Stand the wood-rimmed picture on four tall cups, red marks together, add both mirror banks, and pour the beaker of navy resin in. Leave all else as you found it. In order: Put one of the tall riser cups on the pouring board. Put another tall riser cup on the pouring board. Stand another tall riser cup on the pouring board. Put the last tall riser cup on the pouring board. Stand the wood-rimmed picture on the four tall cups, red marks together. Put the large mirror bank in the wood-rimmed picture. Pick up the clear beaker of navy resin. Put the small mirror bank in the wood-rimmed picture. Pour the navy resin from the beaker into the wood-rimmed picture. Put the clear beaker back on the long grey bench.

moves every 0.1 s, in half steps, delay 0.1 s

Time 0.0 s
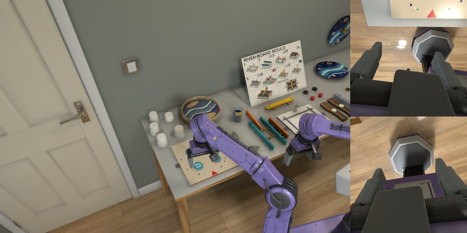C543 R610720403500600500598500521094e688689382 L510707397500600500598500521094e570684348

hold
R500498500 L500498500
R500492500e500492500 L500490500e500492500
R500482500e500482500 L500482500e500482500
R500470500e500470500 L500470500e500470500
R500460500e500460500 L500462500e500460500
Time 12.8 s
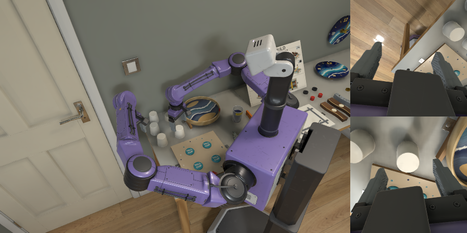C543 R483733479500600500561500580085e561659504 L435703434500600500565500576094e458654354

hold
R496518501500502500497
R491540501
R493564500500500500488e486536501
R494574499498500501486e487540502
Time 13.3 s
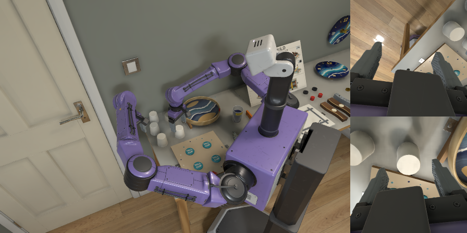C543 R482737480500600500561500579070e559662503 L435703434500600500565500576094e458654354

R498570501e491540504
R500552500e491528501
R500530500e496516501
Re497506500
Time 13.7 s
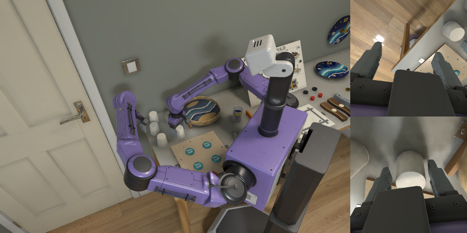C543 R482748479500600499561500579068e558667504 L435703435500600500565500576094e458654354

hold
hold
R500500500500500500481
hold
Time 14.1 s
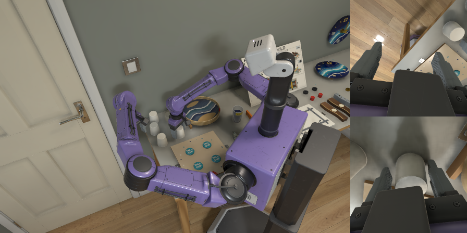C543 R482749479500600500561500579063e558667504 L435703434500600500565500576094e458654354

hold
hold
hold
hold
R502480499
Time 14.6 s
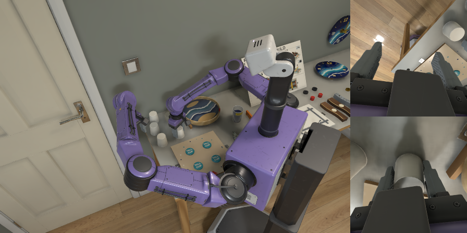C543 R482749479500600500561500579051e557667504 L435703434500600500565500576094e458654354

R502458499 L501502502
R500424500e513466501 L511508512500506500500
R504400495e516454498 L522520526500514500497
R512392476e518444494 L537536547500526500500
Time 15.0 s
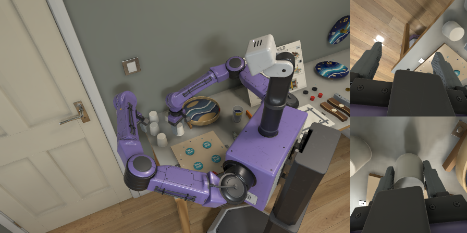C543 R482738479500600500561500579051e559662504 L436704436500600500568500573091e458655355

R523400453e517440490 L549548563500536500500
R536428424e512448486 L557556575500542500500
R542458402e505458484 L561560580500544500495
R550486389e497464480 L563562580500544500500
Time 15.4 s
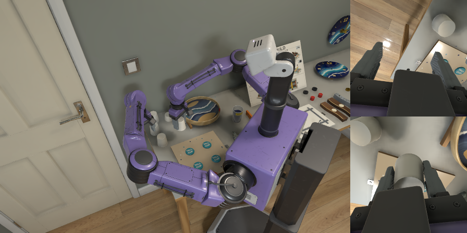C543 R487724468500600500561500579051e562653502 L446713448500600500583500556086e459659366

R552502388e489474478 L563562580500544500500
R546526400e483486480 L559566578502544499500
R537548418e474504482 L556570573502540499500
R522558449e477514489 L541568552503528500500
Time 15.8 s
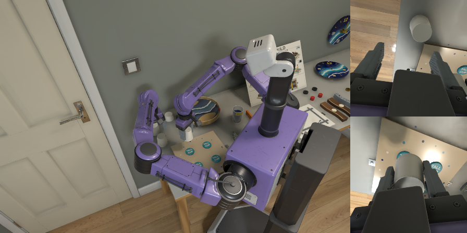C543 R495727450500600500561500579051e560649498 L456725462500600499595500532086e461666379

R511556477e482520496 L521560529501516502497
R504538495500500500500e488518501 L507540510501506502497
hold
hold
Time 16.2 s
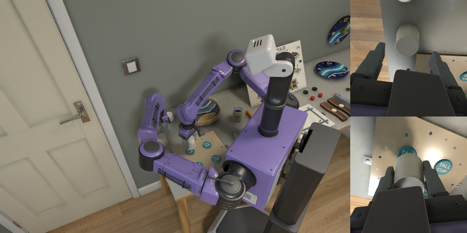C543 R496735447500600500561500579051e557652498 L459733466500600500597500525083e462671382

hold
hold
hold
hold
R499512498 L498518501500500500495
